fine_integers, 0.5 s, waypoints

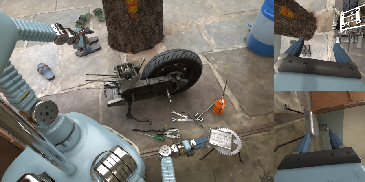R 480 -409 187, 78 -62 -6, 5 -3 100, 60. L 507 321 541, 71 0 -70, -61 -50 -61, 94. Camera -25 -406 1238, 45 38 -81, 57 -82 -6
47977,-40855,18737,15065,7351,6879,6000,50673,32109,54102,-22496,12910,-9374,9400

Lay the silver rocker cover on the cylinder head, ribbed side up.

47769,-40665,15167,14454,7112,7048,6000,50673,32081,54097,-22500,12913,-9379,9400
